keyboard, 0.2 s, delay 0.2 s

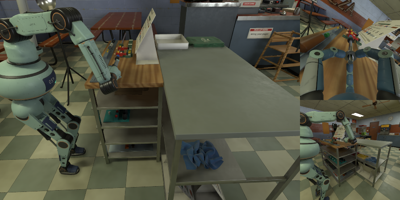R -227 427 1008, -6 -1 100, 100 0 6, 28, tips 0 -21 132, 20 11 132, -20 11 131. Base. Camera 1332, 0 56 83, 100 0 0

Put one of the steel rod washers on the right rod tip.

> z5 thumb 0 -5 0 index 4 2 0 middle -4 2 0
